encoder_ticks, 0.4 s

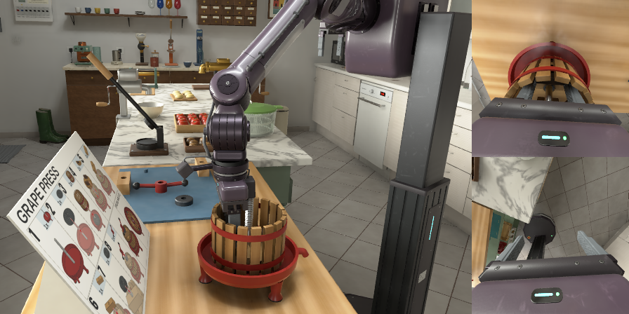R joints -36 137 51 118 -74 33 156, 422 -207 395, 0 0 -100, 0 -100 0, 110. L joints 73 118 -137 62 -36 33 104, -77 727 104, -3 -5 -100, 85 -53 0, 55. Torso joints 903. Base. Camera -629 1206 500, 72 -63 -31, -65 -76 3
1635,3605,2623,3387,1205,2423,3821,110,2874,3395,485,2754,1640,2427,3235,55,903,0,0,2048

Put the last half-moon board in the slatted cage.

1634,3608,2624,3386,1205,2424,3823,110,2907,3382,444,2736,1653,2428,3241,41,903,0,0,2048
